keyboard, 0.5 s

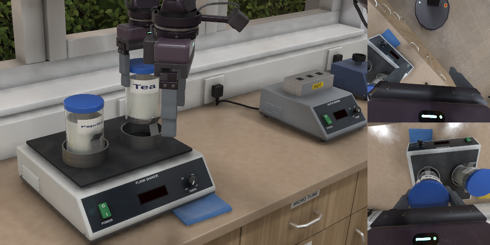R -76 403 1178, 0 100 -1, -77 -1 -63, 83. L -3 320 778, 0 100 0, -10 0 -99, 110. Camera 662, 1 40 92, 100 -4 0

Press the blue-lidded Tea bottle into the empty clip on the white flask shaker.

R> a5 r3 w1 j1 x10 L> a1 w1
